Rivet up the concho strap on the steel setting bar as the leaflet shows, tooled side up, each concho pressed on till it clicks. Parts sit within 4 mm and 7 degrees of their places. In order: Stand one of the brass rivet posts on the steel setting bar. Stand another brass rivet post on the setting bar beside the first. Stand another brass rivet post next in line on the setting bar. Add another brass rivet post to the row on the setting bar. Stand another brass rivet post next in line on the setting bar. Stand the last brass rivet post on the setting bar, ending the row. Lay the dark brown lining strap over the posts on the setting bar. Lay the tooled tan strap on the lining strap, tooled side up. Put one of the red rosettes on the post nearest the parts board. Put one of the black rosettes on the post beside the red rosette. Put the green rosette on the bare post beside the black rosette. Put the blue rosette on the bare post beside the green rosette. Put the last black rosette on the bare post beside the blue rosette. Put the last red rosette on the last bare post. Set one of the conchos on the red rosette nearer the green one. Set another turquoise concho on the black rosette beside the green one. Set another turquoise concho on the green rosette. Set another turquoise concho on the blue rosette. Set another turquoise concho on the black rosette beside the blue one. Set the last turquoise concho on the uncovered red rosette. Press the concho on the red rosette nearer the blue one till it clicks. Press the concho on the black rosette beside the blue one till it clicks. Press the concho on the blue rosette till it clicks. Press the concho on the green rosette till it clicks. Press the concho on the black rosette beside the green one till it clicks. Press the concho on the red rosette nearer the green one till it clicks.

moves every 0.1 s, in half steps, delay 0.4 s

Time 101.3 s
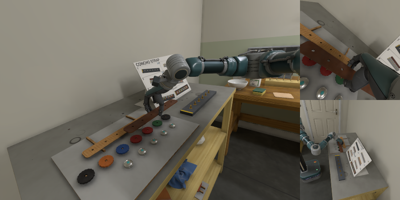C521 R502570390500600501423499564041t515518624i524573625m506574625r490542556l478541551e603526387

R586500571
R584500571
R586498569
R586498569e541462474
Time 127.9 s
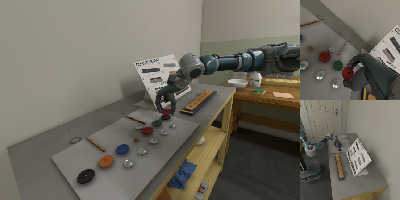C521 R515570391500600501424500565040t515517624i524572626m506572625r490543555l478542551e616521385

R577506566
R566510556e531466478
R550516544e520480485
R532522526e505494495
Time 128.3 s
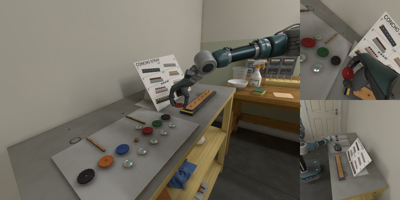C521 R531570406500600500424500564040t515517624i524572626m506572625r490543555l478542551e631505380

R518524512
R506518501
R502512500
R500506498
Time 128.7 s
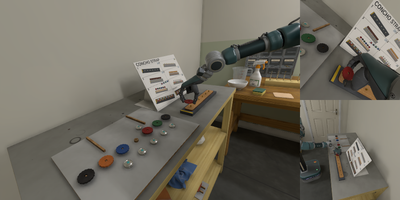C521 R545572418500600500423500564040t515517624i524572626m506572625r490543555l478542551e638497375

R499504496
hold
hold
hold
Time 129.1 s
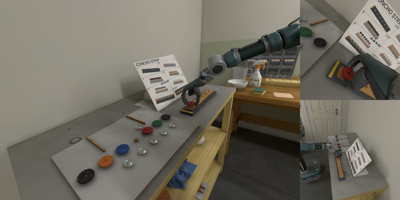C521 R548576420501600500423500564040t515517624i524572626m506572625r490543555l478542551e638497375

hold
R502500498
hold
R502502498
R501506496t502513498
R499508496
R499506496
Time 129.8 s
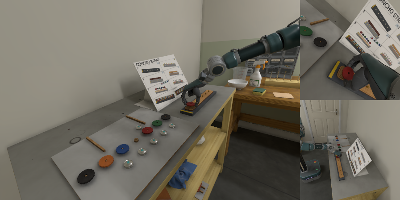C521 R548577420501600500423500564040t515517624i524572626m506572625r490543555l478542551e638497376

R500504498
R502502498
hold
R501500496
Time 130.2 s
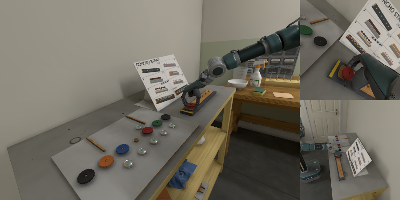C521 R548578420500600500423500564040t516517624i524572626m506572625r490543555l478542551e637498376

hold
hold
hold
hold
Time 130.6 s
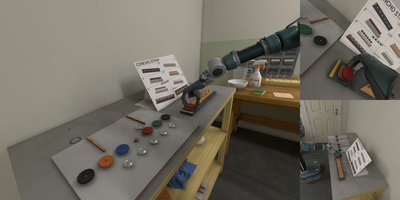C521 R548579420501600500423500564040t516517624i524572626m506572625r490543555l478542551e637498376

Rt500506499i500496499m500497499
Rt500499500i500499500m500499500
Ri500501500m500501500
Rt500499500i500502500m500502500
Rt500499500i500503500m500503500
Rt500498500i500503500m500503500
Rt500494500i500508500m500508500r500498504l501498502
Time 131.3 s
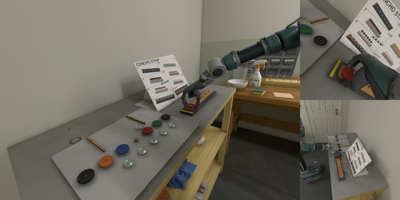C521 R548579420501600500423500564042t516515624i524573626m506572625r490543555l478542551e637498376

Rt500496500l500499502
Rt500498500r500498507l500499504
Rr500500504l500499503
R500492498r500500504l501497504
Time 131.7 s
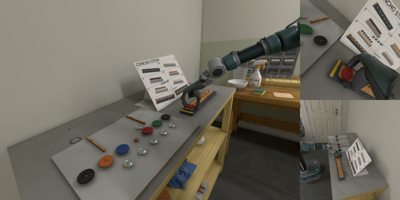C521 R548579420501600500423500564047t516514624i524576626m506576625r490543556l478542551e637498376

R500480498l501498503
R499466496r500500502l501499503
R497456490r500500502
R478454473
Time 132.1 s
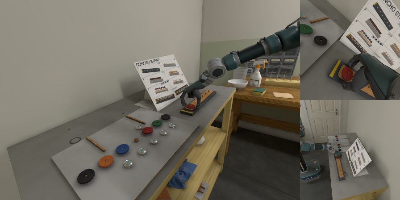C521 R548579420501600500423500564056t515511624i524582626m506582625r490541562l478540555e637498376

R448462446r500499501l500501501
R427474425
R418488418
R418494416
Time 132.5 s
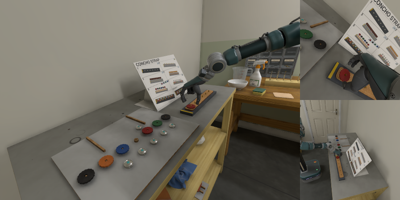C521 R547572419501600500424500564056t515511624i524582626m506582625r490541565l479538559e638496375

R418498416
R418498416
R418498416
R420498416
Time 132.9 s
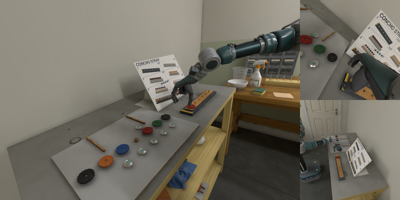C521 R532568404500600500424500565056t515511624i524582626m506582625r490540566l479539559e634503379

R420498416
R420498416e389560503
R418498416e387550497
R420496418
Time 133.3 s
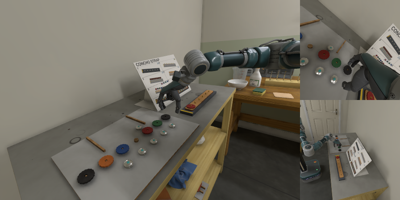C521 R514568388500600500424500565056t515511624i524582626m506582625r490540566l479539559e618519385

R420498418502500500500
R420498416
R420498416
R420498416500500502500
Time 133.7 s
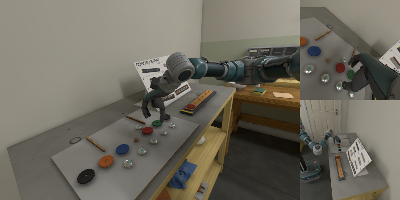C521 R497568371500600499424501565056t515511624i524582626m506582625r490540566l479539559e595533386

R420498416e399508455
R420498418
R420496418
R420500416
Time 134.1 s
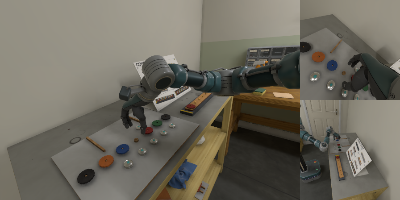C521 R480568354501600500424501565056t515511624i524582626m506582625r490540566l479539559e570541380

R420502416
R430512427
R444522443e451496450
R465530462
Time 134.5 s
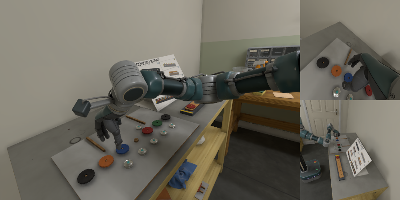C521 R462568337500600499424501565056t516511624i524582626m506582625r490540566l479539559e548542369

R485530482
R497528494
R500520498
R502512498
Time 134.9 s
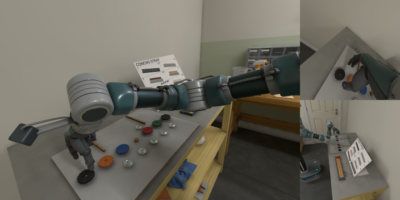C521 R448571323501600499424501565056t516511624i524582626m506582625r490540566l479539559e533542356

hold
R502500498
hold
R500500498
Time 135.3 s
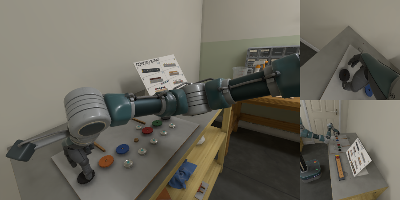C521 R447577322500600499424501565056t516511624i524582626m506582625r490540566l479539559e532544354

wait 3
R504506497
R504514499
R504524499502500502500
R502528500
R502524498
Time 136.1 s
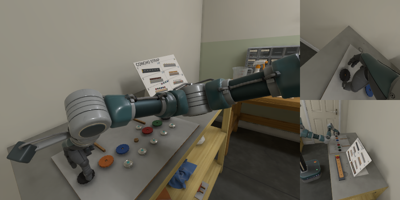C521 R447577322500600499424501565056t516511624i524582626m506582625r490540566l479539559e533544354

R500516498
R502510498
R502508498
hold
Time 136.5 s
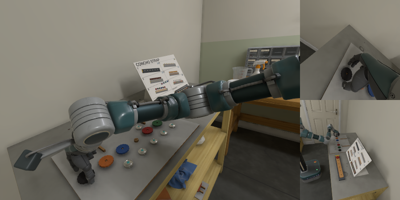C521 R448582323500600500424500565056t516511624i524582626m506582625r490540566l479539559e534546354

Rt499500500
hold
Rt499501500
hold
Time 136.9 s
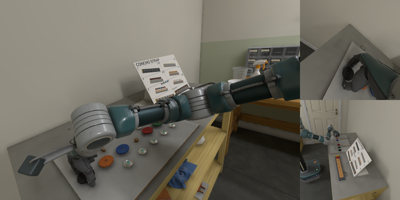C521 R448584323499600500424499565056t516511624i524582626m506582625r490540566l479539559e534548354

hold
R502500498t500505500i500495500m500495500
R502496498
Rt500505500i500495500m500495500
R502496498t500504500i500494500m500495500
Rt500504500i500494500m500495500
Rt500504500i500494500m500495500
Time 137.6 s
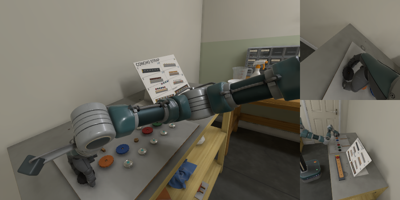C521 R448584322500600500424500565052t515512624i524580626m506580625r490540566l479539559e534548354

Rt500499500i500499500m500498500
Rt500504499i499498499
Rt500510499i499496499m500497499r500500497l500500498
Rt501513498i499494499m500496498l501500497
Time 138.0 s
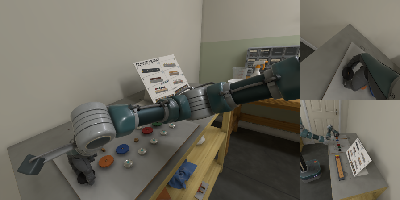C521 R448583323499600500424499565042t515516624i524573626m506574626r490540566l479539559e534547354

Rm500495498r500500497
Rt501512498i499493499m500494498r500500497l501501497
R500498498r500500497
R500492498r500500497l500500498
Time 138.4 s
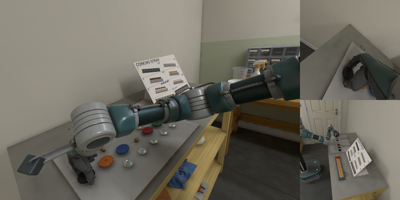C521 R448583323499600500424499565041t515517624i524573625m506573626r490540564l479539558e534547354

R501482496r500500497l500500498
R501472496
R504464499m500494499r500501498l500501498
R511454509
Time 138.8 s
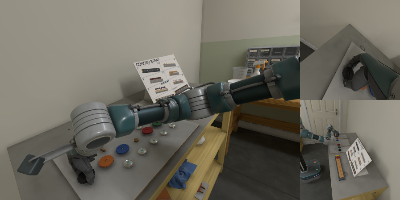C521 R448583323499600500424499565040t515518624i524573626m506573625r490540561l479540555e534547354

R525450521e510476527
R546462544r499501499l500501499e535482548
R567478566
R579492576500500498500
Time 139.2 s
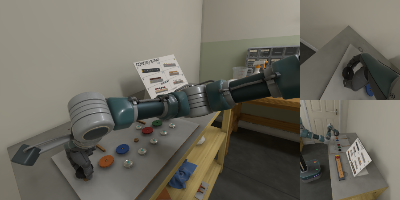C521 R448577323499600500424499565040t515518624i524572626m506573625r490540558l479540552e534546354

R581496576r500501499
R579500576
R577500574e594492556
R577500576500500498500e598482553
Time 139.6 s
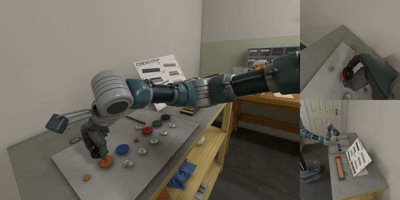C521 R459570334499600500424499565040t515518624i524572626m506573625r490541557l478542551e541543363

R579500576
R579500576
R579500574
R579500576
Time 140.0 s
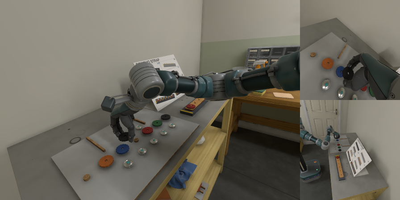C521 R476570350499600500424499565040t515518624i524572626m506573625r490542556l478542551e560543376

R579500576500500498500
R579500576
R577500576
R577500576
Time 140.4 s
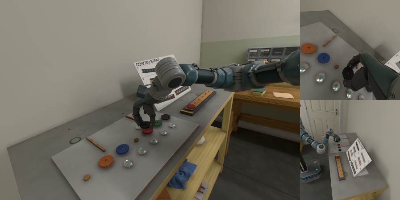C521 R492570366500600500424500565040t515518624i524572626m506573625r490542556l478542551e582538384

R579500576
R579500576
R579500578498500500500
R579500578
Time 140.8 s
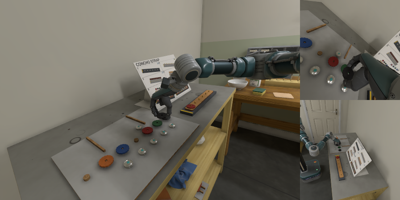C521 R509570383501600501424500565040t515518624i524572626m506573625r490542556l478542551e606529386

R579498576
R579498576
R579500576e539448473
R579502576e531460476
